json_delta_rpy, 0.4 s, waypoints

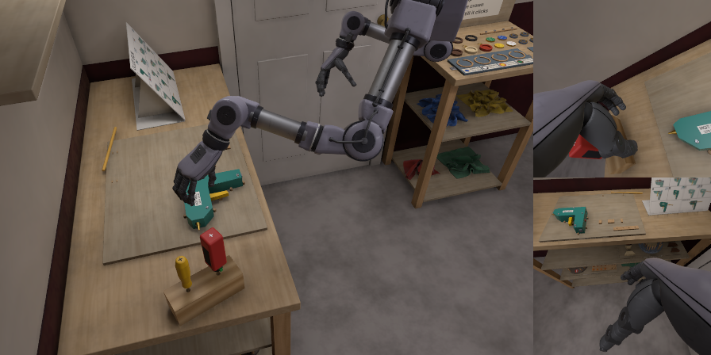R 222 -64 1049, -37 44 -82, 92 6 -39, 96, tips 15 -12 123, 26 105 124, 5 106 125, -16 106 122, -40 102 103. L 507 558 1099, 0 0 -100, -71 -71 0, 58, tips 15 -11 124, 24 -84 125, 5 -84 125, -14 -84 121, -36 -85 109. Base. Camera 133 1263 1846, 19 -71 -68, -97 -23 -4

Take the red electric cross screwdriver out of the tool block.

{"right": {"position": {"x": -0.2, "y": 0.2, "z": -0.1}, "rotation": {"roll": -0.1, "pitch": 0.0, "yaw": 0.0}}, "left": {"position": {"x": -77.6, "y": 130.9, "z": 9.7}, "rotation": {"roll": -0.1, "pitch": 0.0, "yaw": 10.6}, "thumb": {"thumb_x": -0.1, "thumb_y": 0.7, "thumb_z": 0.0}, "index": {"index_x": -0.1, "index_y": 1.3, "index_z": 0.6}, "middle": {"middle_x": 0.0, "middle_y": 0.1, "middle_z": 0.0}, "ring": {"ring_x": -0.3, "ring_y": 0.1, "ring_z": 0.0}, "little": {"little_x": 0.0, "little_y": 1.1, "little_z": -0.2}}}
